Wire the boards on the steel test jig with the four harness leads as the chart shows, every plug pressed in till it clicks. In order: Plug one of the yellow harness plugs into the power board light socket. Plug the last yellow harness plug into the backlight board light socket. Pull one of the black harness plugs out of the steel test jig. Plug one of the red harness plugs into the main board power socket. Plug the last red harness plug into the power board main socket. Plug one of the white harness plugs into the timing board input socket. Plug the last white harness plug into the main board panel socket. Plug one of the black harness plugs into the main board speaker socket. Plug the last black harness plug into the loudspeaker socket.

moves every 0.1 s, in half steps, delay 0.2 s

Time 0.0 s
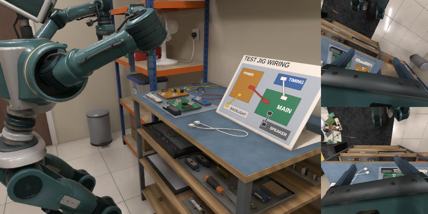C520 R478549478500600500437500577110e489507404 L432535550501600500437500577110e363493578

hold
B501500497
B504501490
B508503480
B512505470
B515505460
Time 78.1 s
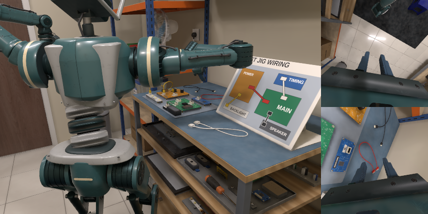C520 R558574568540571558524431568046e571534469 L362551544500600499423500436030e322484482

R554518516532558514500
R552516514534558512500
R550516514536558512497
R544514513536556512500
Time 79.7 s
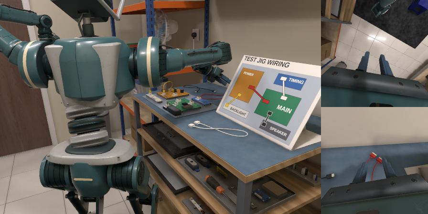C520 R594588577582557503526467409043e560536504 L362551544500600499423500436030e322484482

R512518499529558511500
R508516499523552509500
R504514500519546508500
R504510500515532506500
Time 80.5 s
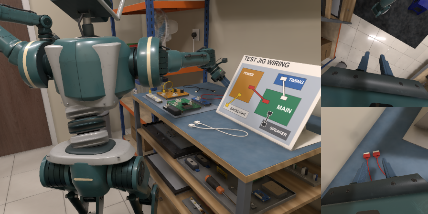C520 R598595576565570471460499408043e548543519 L362551544500600499423500436030e322484482

hold
hold
R507506495500500500497
R515514488500500500494
R526524481
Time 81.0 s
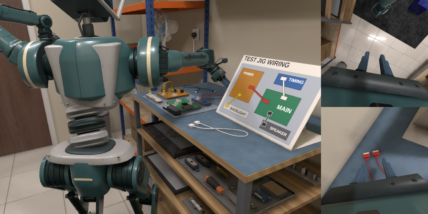C520 R598595576564571471459500409043e547543520 L362551544500600499423499436030e322484482

R533532476
R535536476500502500500
R530534478
R519528488
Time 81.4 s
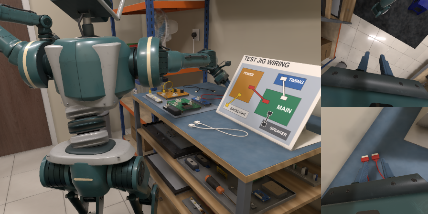C520 R603599572564571471459500409037e549545517 L362551544500600499423500436030e322484482

R511524493
R504516498
R500510500
hold
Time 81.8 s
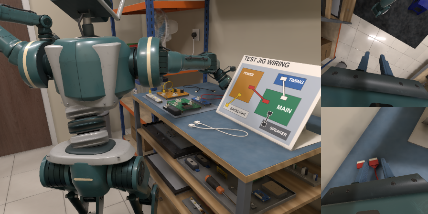C520 R608606569564571470458500409037e550548516 L362551544500600499423500436030e322484482

hold
R500504500500500500496
hold
R500504502
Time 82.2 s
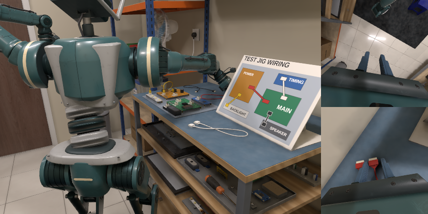C520 R608607569564571470458500409037e549548516 L362551544500600499423500436030e322484482

hold
hold
hold
hold
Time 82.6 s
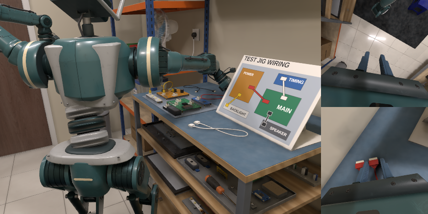C520 R608607569564570470458500409033e549549517 L361551544500600499423500436030e322484482

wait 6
R500500504
R500498504
hold
R502498500502500500467
R502498500
hold
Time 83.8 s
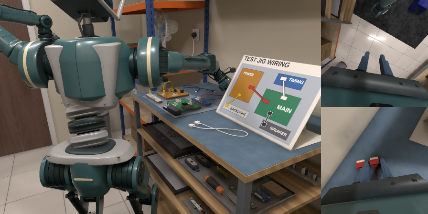C520 R608607569564571470458500409033e549548517 L362551544500600499423499436030e322484482

hold
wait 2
R498492500
R498482500498498500500
R494470503494492501500
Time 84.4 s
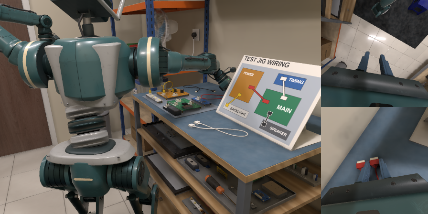C520 R608606569564571471458501409027e549548516 L362551544500600499423500436030e322484482

R487462506488482499500
R477452509480472498500
R469448514472462499500
R463450514466454498500
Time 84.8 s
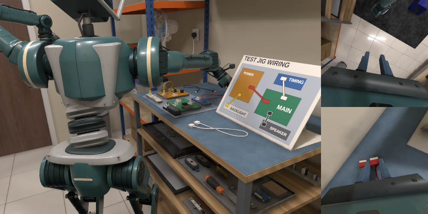C520 R606601570566569472464496407027e552545515 L362551544500600499423499436030e322484482

R459454515462450499500e511466491
R457456513460450499500e509470491
R457460513460450499500e509474489 Le500500500
R461466509458450499500
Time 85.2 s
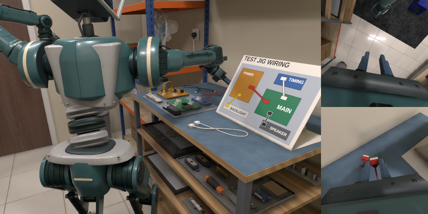C520 R599590573575563479496473404027e555539511 L362551544500600499423499436030e322484482

R463466507456450499500
R461470507456452499500
R460474505456452499500
R462478501455452497500
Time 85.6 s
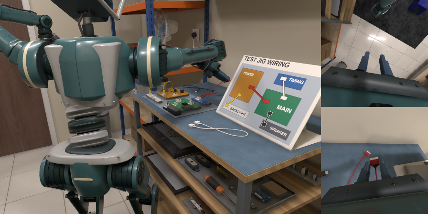C520 R590582575582557490530444423027e557533509 L362551544500600499423499436030e322484482

R464482498453452498500
R463486496453454498500
R461488495453454498500
R461492493453454498500
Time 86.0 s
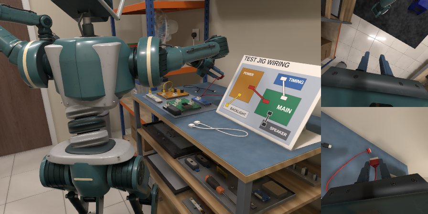C520 R581577576584554501550423461027e558529506 L362551544500600499423499436030e322484482

R461494491453454498500
R458498489453454498500
R456502487453454496500e503480490
R456504485453454494500
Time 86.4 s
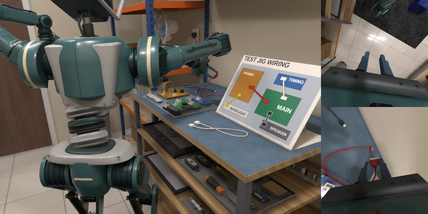C520 R573575574583555511554416509027e560527503 L362551544500600499423499436030e322484482

R454508483453454496500
R451512482453454496500
R449514482453454494500
R443516481453454494500
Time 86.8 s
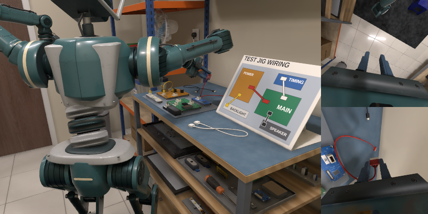C520 R563576571579558520540426554027e560523501 L362551544500600499423499436030e322484482

R439520479453454494500
R433524478455454493500
R427526477455454493500
R419528478455452493500
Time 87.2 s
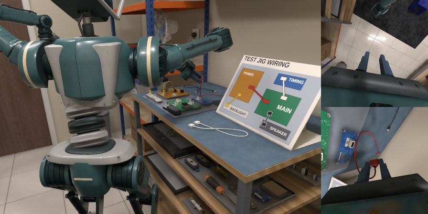C520 R550579567574562526511450586027e560522502 L362551544500600499423499436030e322484482

R415530480455454493500e467488544
R417530482461460493500e462486549
R426526485467466494500
R444518491477474497500
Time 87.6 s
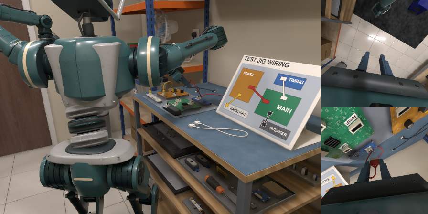C520 R533585562568568529477482596027e555520509 L362551544500600499423499436030e322484482

R463510494486484500500
R481506496492492501500
hold
hold
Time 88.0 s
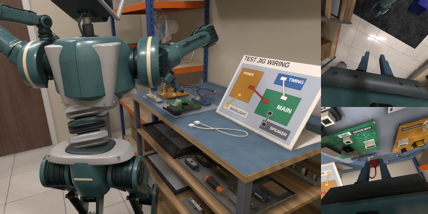C520 R521589560564571530457500591027e548519516 L362551544500600499423499436030e322484482

hold
hold
hold
hold
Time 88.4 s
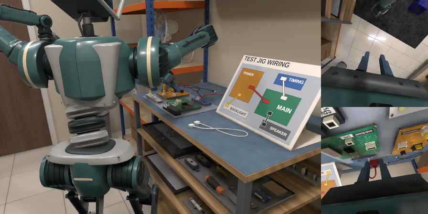C520 R520590560563571529456502590027e548519517 L362551544500600499423499436030e322484482

hold
hold
R500510498
R500522496500502498500
